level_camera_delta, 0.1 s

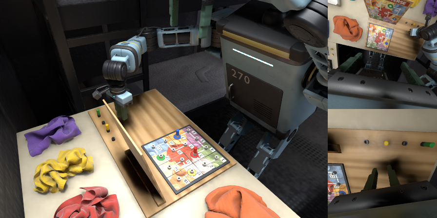R -174 558 686, 0 100 0, -74 0 68, 28. L 62 158 558, 0 100 0, -54 0 84, 110. Base. Camera 637, 0 61 79, 100 -1 0

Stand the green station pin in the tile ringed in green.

R451501529500500500500 L500500500 B500500500
